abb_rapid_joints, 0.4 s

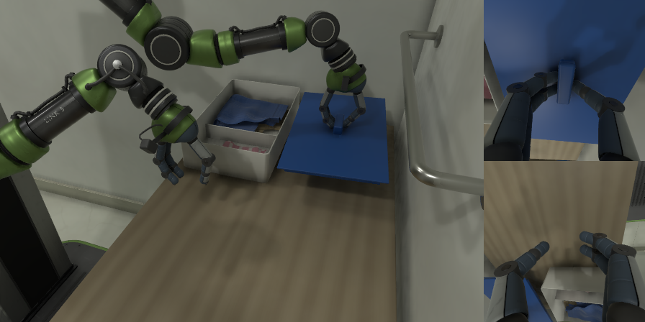R joints -44 8 110 -34 -80 -138, 482 64 132, 17 1 -99, -98 5 -17, 46, tips 0 -32 145, 12 31 147, -12 31 146. L joints 17 38 64 10 -63 164, 734 399 123, 0 0 -100, 100 4 0, 15, tips 0 17 144, 12 -15 146, -12 -15 146. Torso joints 560. Base. Camera 774 -431 574, -28 76 -58, 94 34 -1
T_ROB_R: MoveAbsJ [-44.4,7.6,110.0,-34.3,-80.3,-138.1], vmax, fine, tool0;
T_ROB_R: g_MoveTo 46.2;
T_ROB_R: Set_thumb [0.0,-32.0,145.2];
T_ROB_R: Set_index [11.5,31.1,146.6];
T_ROB_R: Set_middle [-11.5,31.4,146.3];
T_ROB_L: MoveAbsJ [16.7,38.5,63.8,10.2,-63.2,164.4], vmax, fine, tool0;
T_ROB_L: g_MoveTo 15.2;
T_ROB_L: Set_thumb [0.0,17.5,144.3];
T_ROB_L: Set_index [11.5,-14.9,146.2];
T_ROB_L: Set_middle [-11.5,-14.8,146.5];
Set_torso [560.4];
Set_base [0.0,0.0,0.0];

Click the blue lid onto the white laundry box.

T_ROB_R: g_MoveTo 46.5;
T_ROB_R: Set_thumb [0.0,-31.8,145.2];
T_ROB_R: Set_index [11.5,31.2,146.5];
T_ROB_R: Set_middle [-11.5,31.5,146.3];
T_ROB_L: MoveAbsJ [18.5,33.5,76.8,11.1,-71.5,163.7], vmax, fine, tool0;
T_ROB_L: g_MoveTo 0.6;
T_ROB_L: Set_thumb [0.0,-14.4,126.3];
T_ROB_L: Set_index [11.5,11.0,132.4];
T_ROB_L: Set_middle [-11.5,12.4,133.4];
Set_base [0.0,-0.2,0.0];
